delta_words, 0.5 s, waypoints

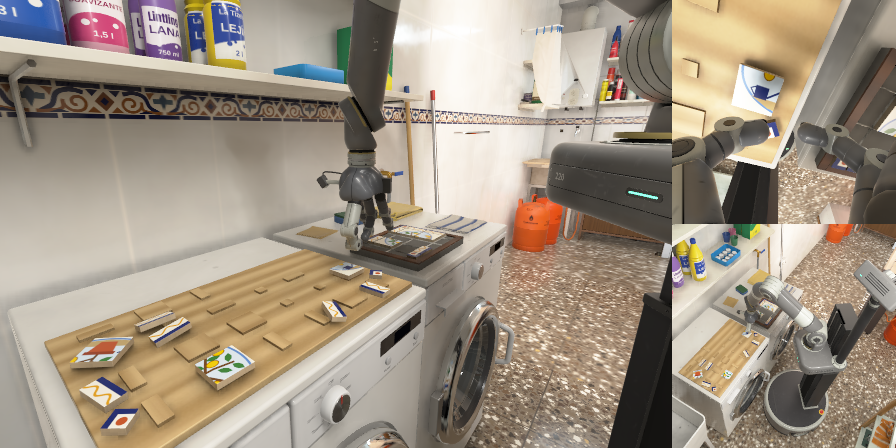R 54 247 729, 1 100 3, 42 -3 91, 27, tips 0 -27 158, 30 125 157, 0 24 160, -30 122 159. Base. Camera 324, 0 27 96, 100 1 0

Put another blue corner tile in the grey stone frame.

R left 117 near 168 ccw 10 open 1t500500500i500500500m500500500r500503497 B500500500
